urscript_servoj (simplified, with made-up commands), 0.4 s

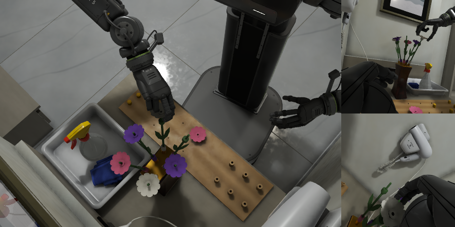R joints 111 49 -126 134 24 -25 57, 430 -43 1102, 34 19 -92, 33 89 31, 48, tips 14 10 104, 18 70 106, 3 71 105, -8 34 55, -18 33 50. L joints -55 13 21 115 122 -61 -61, 196 200 925, 15 -87 -47, -91 6 -40, 81, tips 13 11 103, 17 -89 104, 3 -90 106, -11 -90 102, -24 -88 86. Torso joints 835. Base. Camera 687 201 1912, -29 -25 -92, -52 85 -6
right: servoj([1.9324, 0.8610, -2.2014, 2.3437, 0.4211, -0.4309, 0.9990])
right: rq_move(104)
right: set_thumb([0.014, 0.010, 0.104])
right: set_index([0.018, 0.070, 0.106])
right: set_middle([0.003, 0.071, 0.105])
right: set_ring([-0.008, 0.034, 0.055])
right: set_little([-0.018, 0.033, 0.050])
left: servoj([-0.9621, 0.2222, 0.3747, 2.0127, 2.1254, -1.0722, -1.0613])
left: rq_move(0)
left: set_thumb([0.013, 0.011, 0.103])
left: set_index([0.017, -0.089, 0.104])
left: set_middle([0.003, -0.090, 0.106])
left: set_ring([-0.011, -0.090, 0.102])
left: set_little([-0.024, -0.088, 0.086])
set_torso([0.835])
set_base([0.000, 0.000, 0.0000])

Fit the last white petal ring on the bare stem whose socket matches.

right: servoj([1.8789, 0.8548, -2.1853, 2.3202, 0.3837, -0.4326, 1.0020])
right: rq_move(151)
right: set_thumb([0.013, 0.013, 0.104])
right: set_middle([0.003, 0.069, 0.105])
right: set_little([-0.018, 0.033, 0.051])
set_base([0.000, 0.000, -0.0001])
